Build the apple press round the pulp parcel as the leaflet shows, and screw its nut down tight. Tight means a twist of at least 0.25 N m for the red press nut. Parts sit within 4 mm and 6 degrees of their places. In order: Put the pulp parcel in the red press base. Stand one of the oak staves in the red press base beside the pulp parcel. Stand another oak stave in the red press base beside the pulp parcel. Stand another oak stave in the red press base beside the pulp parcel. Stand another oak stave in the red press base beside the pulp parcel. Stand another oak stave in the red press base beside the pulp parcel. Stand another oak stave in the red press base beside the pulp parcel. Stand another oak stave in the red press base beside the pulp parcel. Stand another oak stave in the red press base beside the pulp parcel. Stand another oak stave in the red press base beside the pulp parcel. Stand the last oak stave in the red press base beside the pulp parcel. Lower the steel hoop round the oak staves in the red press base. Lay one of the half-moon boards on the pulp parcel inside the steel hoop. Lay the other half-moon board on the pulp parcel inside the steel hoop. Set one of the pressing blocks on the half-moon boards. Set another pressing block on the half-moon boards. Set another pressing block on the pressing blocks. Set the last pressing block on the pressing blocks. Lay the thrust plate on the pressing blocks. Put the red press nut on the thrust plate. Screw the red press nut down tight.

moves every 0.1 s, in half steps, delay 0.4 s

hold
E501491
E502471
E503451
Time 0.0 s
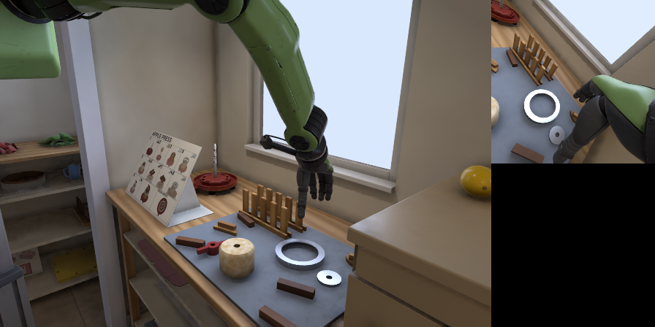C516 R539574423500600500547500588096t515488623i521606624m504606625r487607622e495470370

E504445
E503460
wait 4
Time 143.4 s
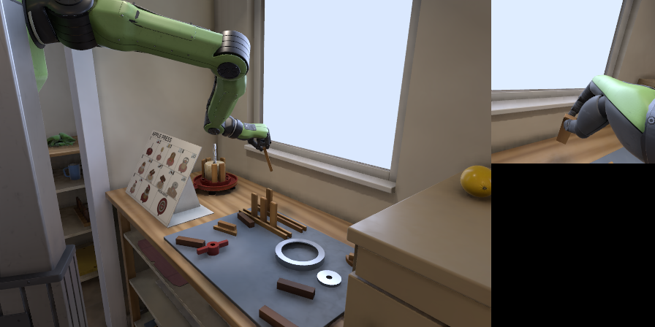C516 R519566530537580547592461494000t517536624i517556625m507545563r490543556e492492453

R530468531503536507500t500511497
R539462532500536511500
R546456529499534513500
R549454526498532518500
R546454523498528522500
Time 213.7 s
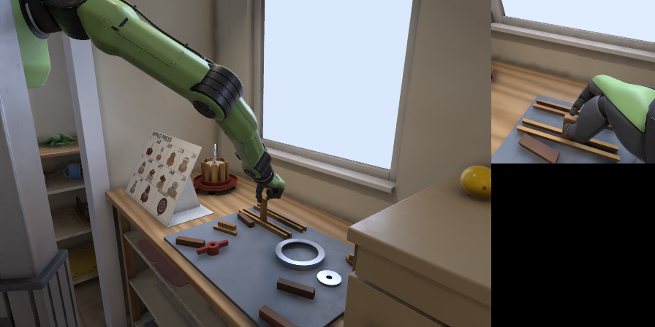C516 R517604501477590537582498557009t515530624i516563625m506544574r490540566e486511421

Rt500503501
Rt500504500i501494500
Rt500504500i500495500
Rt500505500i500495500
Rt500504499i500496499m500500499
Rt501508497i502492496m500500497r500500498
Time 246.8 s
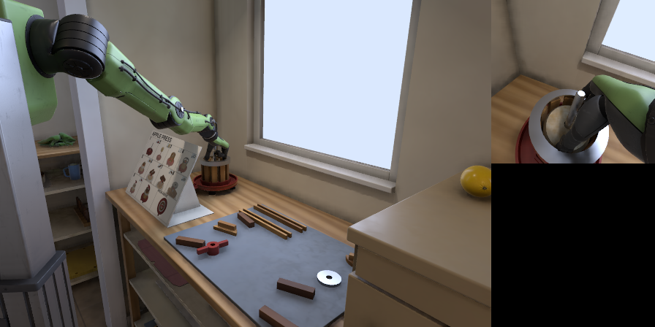C516 R468596598479594525579502561054t516500626i515594627m506544574r490540566e440532501

Rt499504498i500495498
Rt500501499
Ri500498500
Rt500503500i500500501
Rt500503500
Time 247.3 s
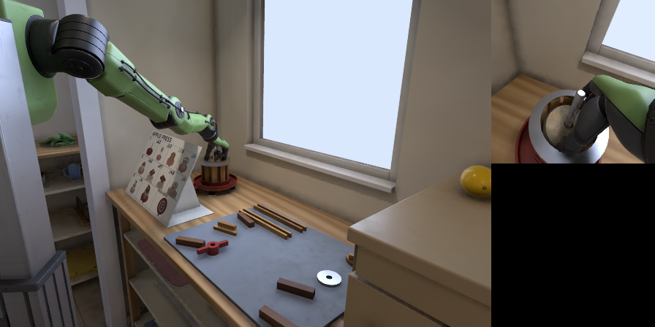C516 R468596598479594525579501562052t515501625i515591626m506544574r490540566e440532501

hold
hold
Ri500500499
R500500500
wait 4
R500498500
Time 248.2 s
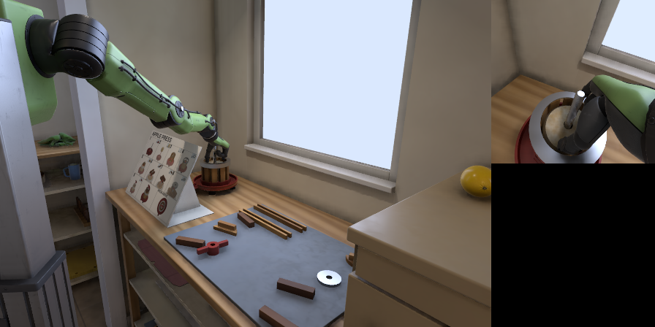C516 R468596598479594525579502561046t515505624i515588625m506544574r490540566e440531501

R500486500
R500470500499502498500
R500450500499504498500
R499440498
R498456501
hold
R498500501
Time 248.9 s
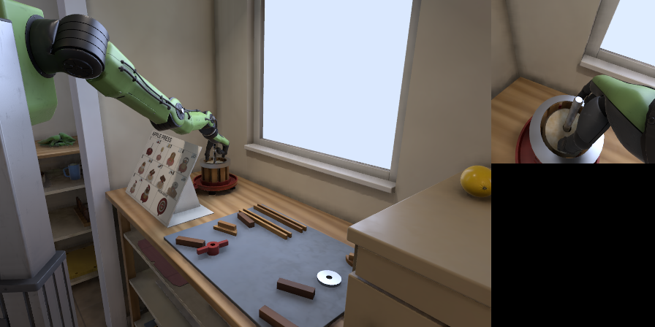C516 R468592598479595525579501561046t515505624i515589625m506544574r490540566e441533500

hold
hold
R525500465499508498500t500504500i500494500
R552500432499516494500t500512500i500486500
R560498408496518490500t500512500
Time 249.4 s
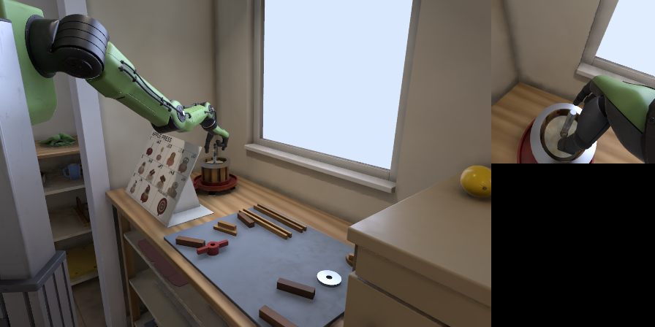C516 R468585598480595525580501560046t515505624i515589625m506544574r490540566e442535498

R551490404498516489500t500511500i500488500
R537486401497514488500t500509500i500496500
R526482399496512486500t500507500i500496500
R518480397496508486500t500502500i500497500
R514480394497506483500t500499500i500499500
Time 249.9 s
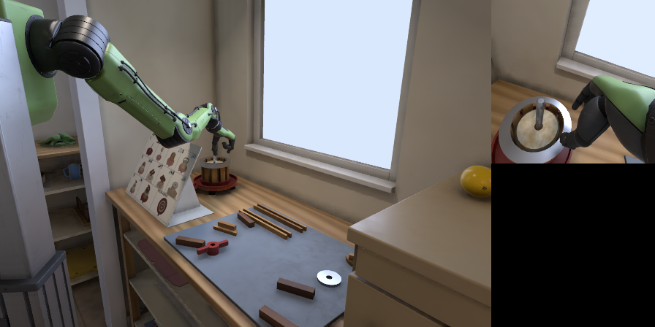C516 R478585584487596525586498551029t515516624i515576625m506544574r490540566e448543488

R514480394497504483500t501509498i501490498m500500499r500500499
R515480396496502482500t500502500i500499500m500500501r500500501
R519480398494502480500t501510498i501491498m500500499r500500499
R526482399495500477500t499497501i499504501m500500501r500500501
R532484400496496474500
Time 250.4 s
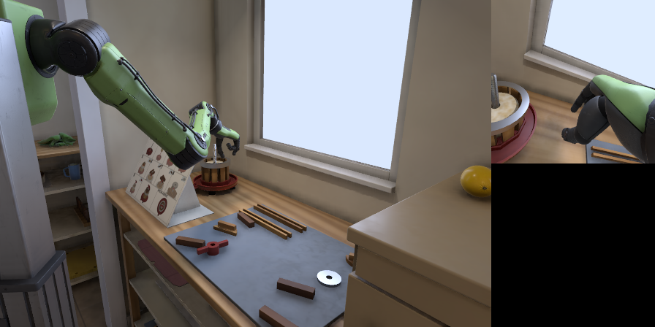C516 R485580557502597524589487544020t515522624i515571625m506544574r490540566e462552464

R530486401496492474500
R517496411494486480500
R506508423493480485500t500499500
R491528433489476493500
R478550438482472502500
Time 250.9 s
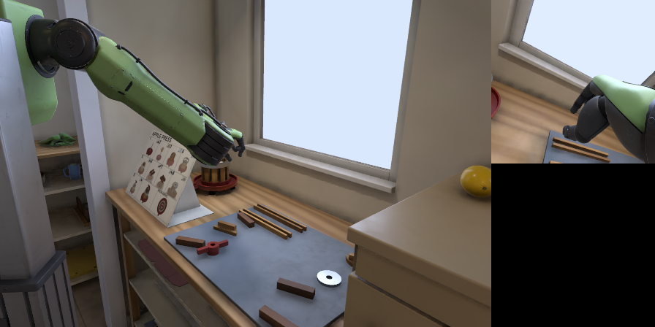C516 R493575531522595522584471546016t515525624i515569625m506544574r490540566e481542439

R473570439478472509500
R477582437474476514500
R485588431473478517500
R495586428474480519500
R502582428476480518500
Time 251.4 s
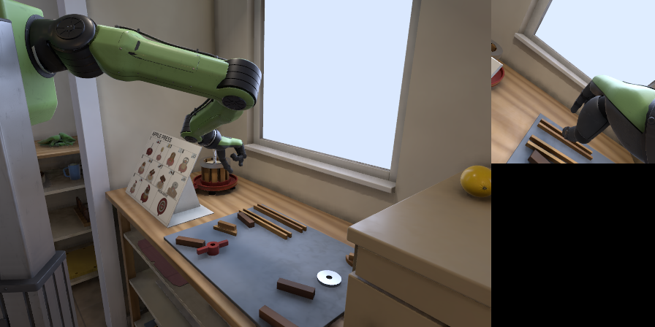C516 R492580512525595518570470564018t515524624i515570625m506544574r490540566e498508432

R506580427477482517500
R507560439483486511500
R505528466492492505500
hold
hold
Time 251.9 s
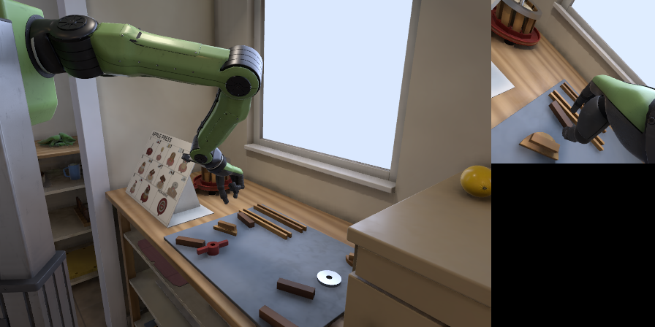C516 R490602494509600499559496581018t515524624i515570625m506544574r490540566e499501432

hold
hold
hold
R499500498
hold
